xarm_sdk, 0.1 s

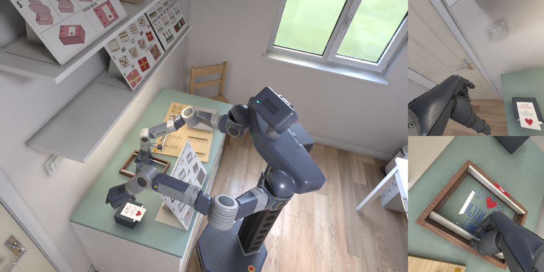R 519 -470 28, -32 -46 -83, 53 64 -56, 0, tips 15 39 124, 16 56 125, 7 45 63, -10 42 56, -22 42 51. L 692 43 403, 1 -14 -99, -100 8 -2, 64, tips 15 7 125, 15 -101 125, 6 -44 74, -9 -40 66, -21 -40 60. Base. Camera 611 697 1422, -25 -66 -70, -96 27 9
right.set_servo_cartesian([518.7, -469.7, 27.6, -146.0, 2.0, 141.9])
right.set_gripper_position(0)
right.move_thumb(15.3, 38.7, 124.3)
right.move_index(16.3, 55.7, 125.4)
right.move_middle(6.5, 44.9, 62.7)
right.move_ring(-10.4, 42.4, 55.9)
right.move_little(-22.0, 42.0, 51.2)
left.set_servo_cartesian([692.2, 42.6, 403.0, -179.0, -7.9, -94.5])
left.set_gripper_position(567)
left.move_thumb(15.0, 6.9, 124.6)
left.move_index(15.2, -100.7, 125.3)
left.move_middle(6.3, -43.6, 74.3)
left.move_ring(-9.5, -40.3, 66.5)
left.move_little(-21.2, -39.5, 59.6)
base.move(0.0, 0.0, 0.0)

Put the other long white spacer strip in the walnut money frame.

right.set_servo_cartesian([516.9, -470.3, 29.2, -146.1, 1.9, 141.8])
right.set_gripper_position(2)
right.move_thumb(15.3, 36.7, 124.3)
right.move_index(16.3, 57.7, 125.4)
right.move_middle(6.5, 44.9, 62.5)
right.move_ring(-10.6, 42.7, 55.6)
right.move_little(-21.6, 42.0, 51.2)
left.set_servo_cartesian([692.0, 42.3, 403.2, -179.0, -7.9, -94.5])
left.set_gripper_position(563)
left.move_thumb(15.7, 6.9, 124.3)
left.move_index(15.2, -100.7, 125.5)
left.move_middle(6.3, -43.7, 74.6)
left.move_little(-21.1, -39.6, 59.7)
